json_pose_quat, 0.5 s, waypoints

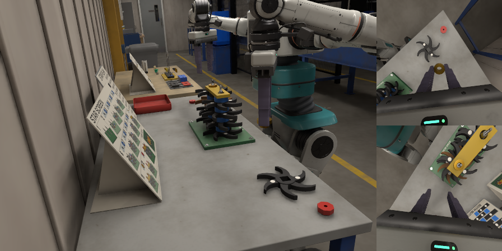R 343 -128 1041, 0 -1 -100, 87 50 -1, 54. L 357 520 1022, -1 -1 -100, 50 87 -1, 34. Base. Camera 657 1160 1272, -16 -92 -35, -98 20 -8
{"right": {"position": [0.343, -0.128, 1.041], "rotation": [0.000, 0.502, 0.865, -0.004], "gripper": 0.054}, "left": {"position": [0.357, 0.520, 1.022], "rotation": [0.002, -0.258, -0.966, 0.006], "gripper": 0.034}, "base": [0.000, 0.000, 0.000]}

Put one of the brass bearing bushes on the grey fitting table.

{"right": {"position": [0.340, -0.028, 1.041], "rotation": [-0.001, 0.502, 0.865, 0.000]}, "left": {"position": [0.361, 0.597, 0.933], "rotation": [0.002, -0.258, -0.966, 0.001], "gripper": 0.000}}
